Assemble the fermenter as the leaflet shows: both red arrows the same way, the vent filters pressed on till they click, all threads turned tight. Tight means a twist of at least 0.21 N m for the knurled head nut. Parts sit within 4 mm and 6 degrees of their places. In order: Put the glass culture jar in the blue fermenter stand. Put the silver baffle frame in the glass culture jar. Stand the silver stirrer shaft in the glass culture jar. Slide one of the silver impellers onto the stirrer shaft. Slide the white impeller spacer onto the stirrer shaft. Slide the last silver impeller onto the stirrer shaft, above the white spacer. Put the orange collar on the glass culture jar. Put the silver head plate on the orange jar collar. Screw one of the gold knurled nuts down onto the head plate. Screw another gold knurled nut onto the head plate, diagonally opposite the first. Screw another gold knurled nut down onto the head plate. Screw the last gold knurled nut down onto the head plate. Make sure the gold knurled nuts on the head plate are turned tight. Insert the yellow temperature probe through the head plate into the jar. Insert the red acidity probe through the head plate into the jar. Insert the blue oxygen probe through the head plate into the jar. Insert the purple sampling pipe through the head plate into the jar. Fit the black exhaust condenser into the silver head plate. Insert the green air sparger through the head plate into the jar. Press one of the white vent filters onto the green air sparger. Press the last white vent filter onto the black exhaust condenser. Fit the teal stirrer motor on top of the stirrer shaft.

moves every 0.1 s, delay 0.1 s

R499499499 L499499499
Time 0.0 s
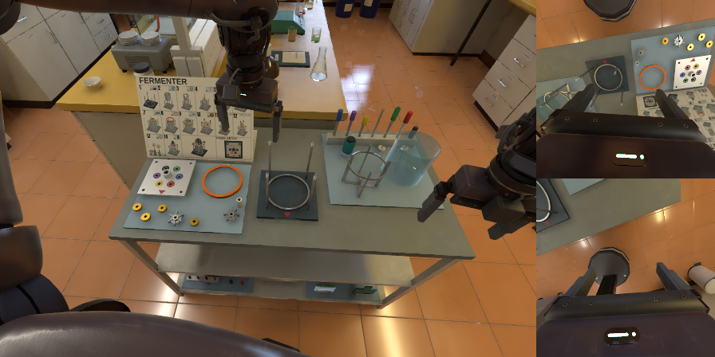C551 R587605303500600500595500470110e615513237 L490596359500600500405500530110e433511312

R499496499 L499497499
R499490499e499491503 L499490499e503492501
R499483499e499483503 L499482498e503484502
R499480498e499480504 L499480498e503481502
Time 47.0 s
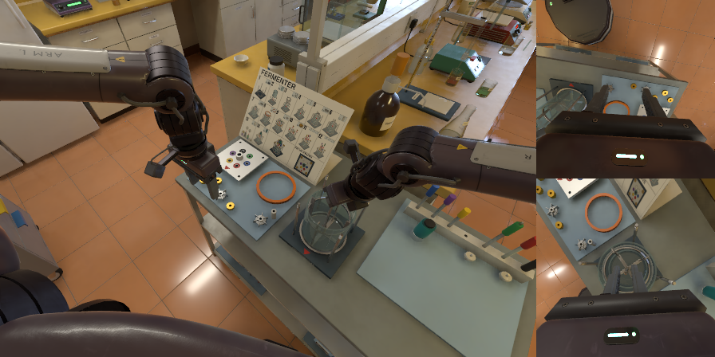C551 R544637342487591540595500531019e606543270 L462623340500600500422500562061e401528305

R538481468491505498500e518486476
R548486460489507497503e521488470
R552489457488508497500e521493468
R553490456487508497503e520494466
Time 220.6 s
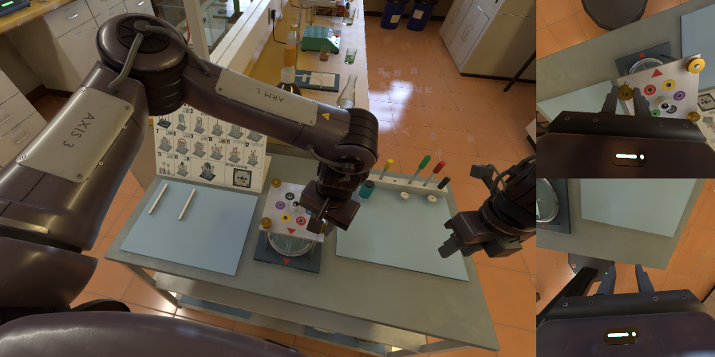C551 R594624298500600500600500506034e624534234 L531637319500600500419500558026e463538323

L498500499
hold
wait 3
L497500499
hold
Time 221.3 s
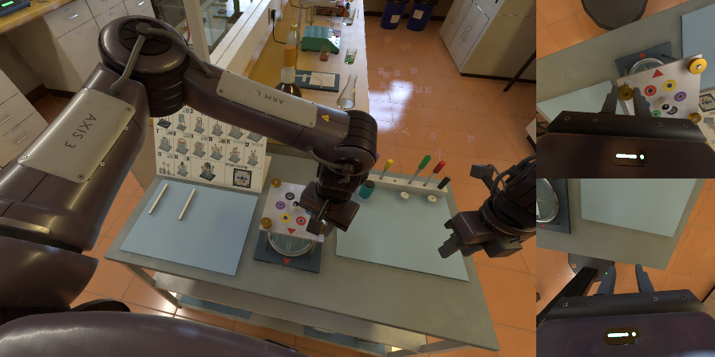C551 R594624298500600500600500506034e624534234 L531637319500600500419500558026e463539323

hold
hold
L498500499
L499502500
L499504500
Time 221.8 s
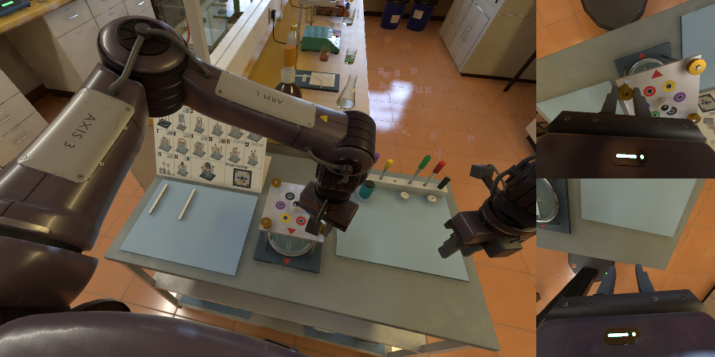C551 R594624298500600500600500506034e624534234 L531638319500600500419500558026e462539323

L499504499
L499504499
L499504499e504500499
L499504499
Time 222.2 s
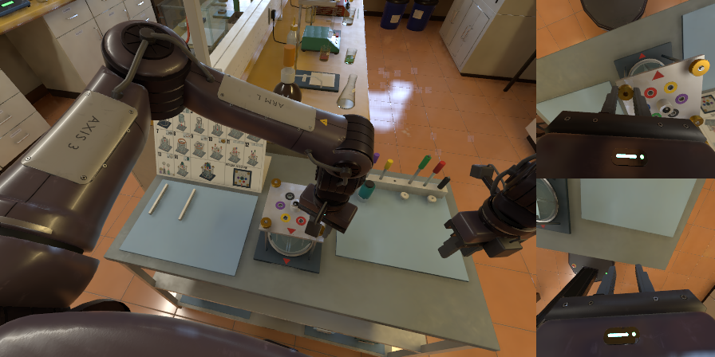C551 R594624298500600500600500506034e624534234 L531640319500600500419500558026e463540323

L499503499
L498504499
L498504500
L499503500
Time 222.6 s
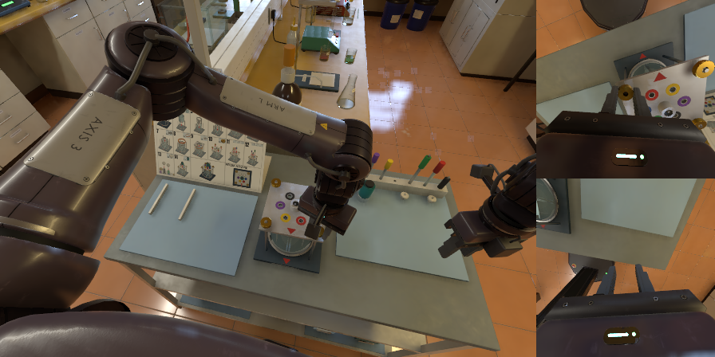C551 R594624298500600500600500506034e624534234 L531642319500600500419500558026e464541323

hold
hold
hold
L498501499500525500500
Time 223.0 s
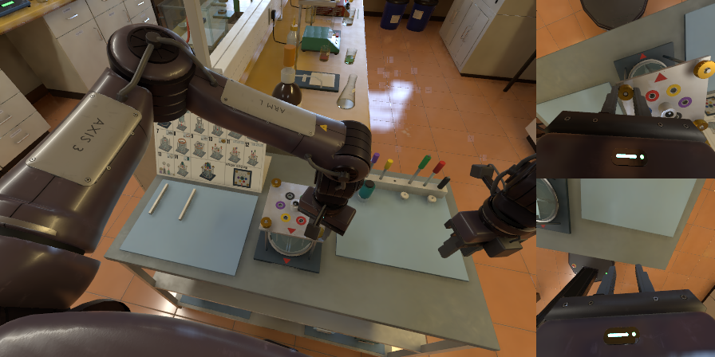C551 R594624298500600500600500506034e624534235 L531642320500600500419500558026e464541323

L498501499500550500500e507487496
L498501499500558501500
L498501498500558500500e511483493
L498501498500558500500
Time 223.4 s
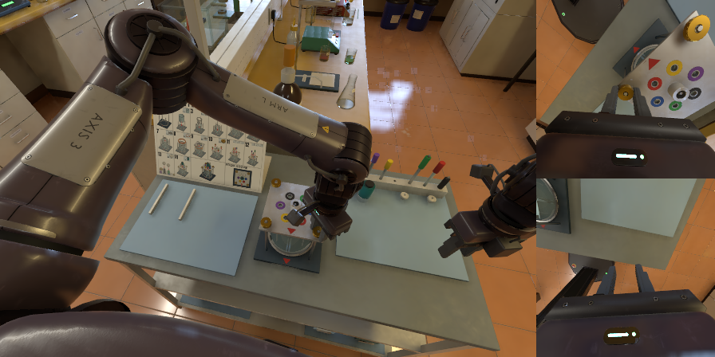C551 R594624299500600500600500506034e624534235 L531642319500600500466500594026e466537322

L498501498500559500500
L497501499500559500500e511486492
L497501499500559500500
L497501499501558500500e514484489
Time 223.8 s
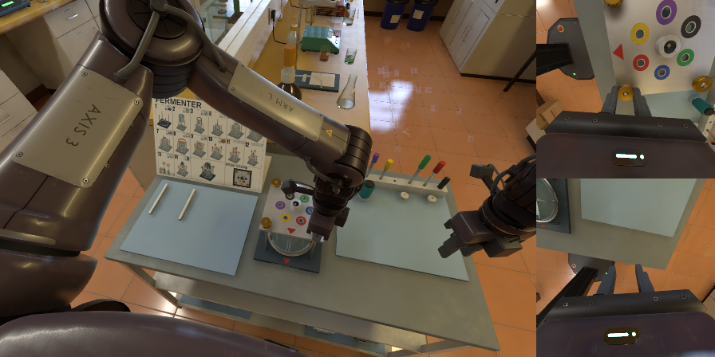C551 R594624298500600500600500506034e624534234 L531642319500600500552500586026e469529319

L497501499501558500500e511489491
L497501499500559500500e507495495
L497501499500558500500e504499498
L497501500501558500500e502502500
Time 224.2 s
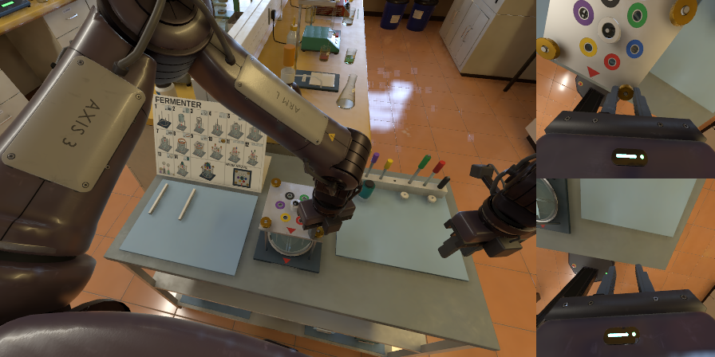C551 R594624299500600500600500506034e624534235 L531642319500600500597500524026e473523315

L497501500501559500500e503501499
L497501500500558500500e503501499
L498501500500558500500e502503501
L498501500500558500500e501503501
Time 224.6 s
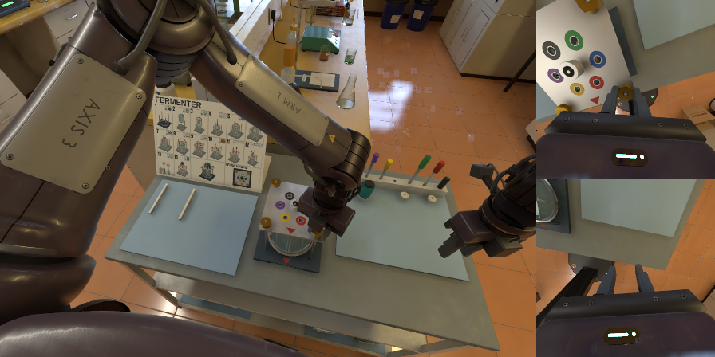C551 R594624299500600500600500506034e624534235 L531642319500600500579500439026e473522315

L498501500500558500500e501504501
L498501500500558500500e502502500
L498501500500558500500e502501500
L498501499500558500500e501503501
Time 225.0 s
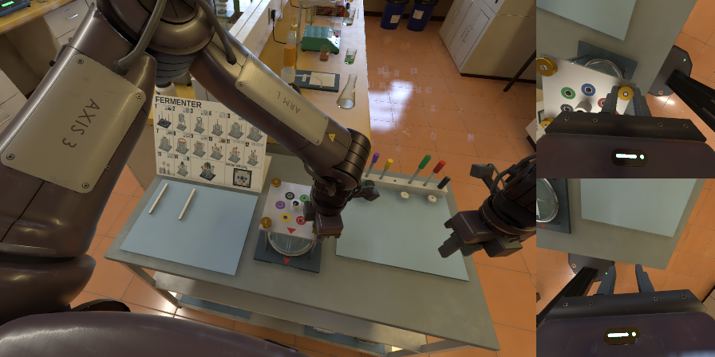C551 R594623299500600500600500506034e624534235 L531642319500600500492500400026e473523315

L498501499500558500500e501503501
L498501499500559500500e502503501
L498501499500559500500e503501499
L498501499500558500500
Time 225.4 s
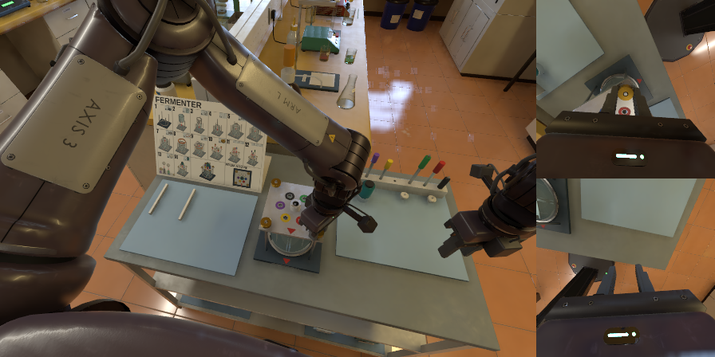C551 R594624299500600500600500506034e624534234 L531643319500600500424500435026e473523315

L498501499500554500500
L498501498500533500500
L498501498500511500500
hold
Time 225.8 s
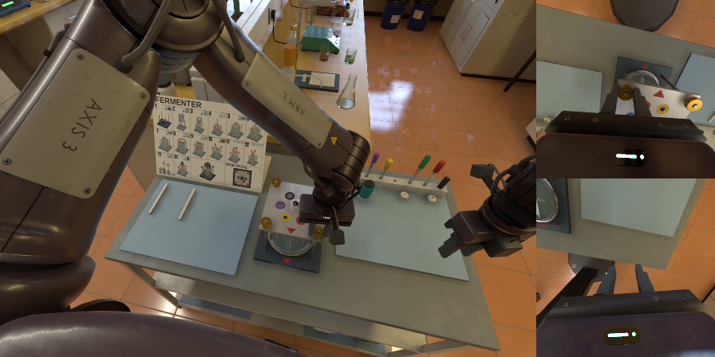C551 R594623299500600500600500506034e624534235 L531642320500600500401500514026e476519312

hold
L499499499
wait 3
L499499499500500500510
hold
hold
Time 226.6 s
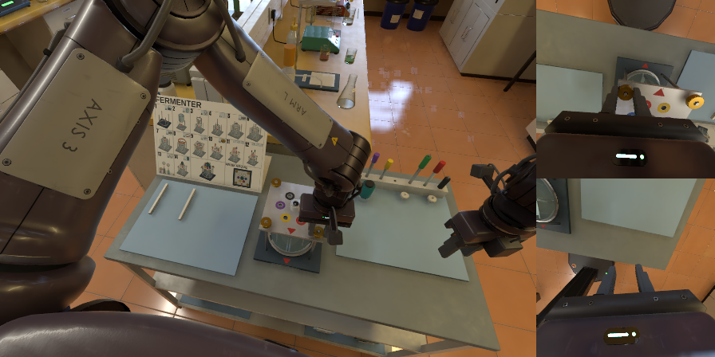C551 R594623298500600500600500506034e624534234 L531642319500600500401500515026e476519311

hold
L498500499500498500500
L498501499500480500500
L498501499500458500500
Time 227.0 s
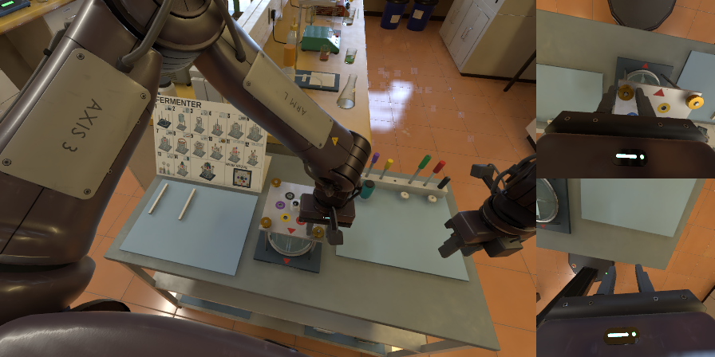C551 R594623298500600500600500506034e624534234 L531642319500600500401500515036e476519311

L498501499500446500500
L498500500500444500500
L498499500500444500500
L499499499501444500500
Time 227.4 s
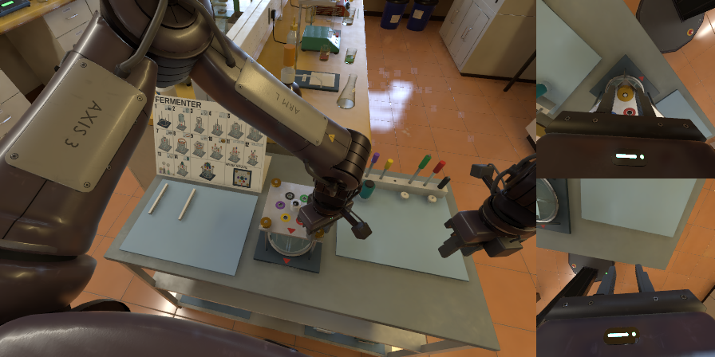C551 R594623298500600500600500506034e624534234 L531643319500600500418499443036e472525316

L499500498501443500500
L499500499500443499500
L498499500500444499500e494516506
L498499500500444500500
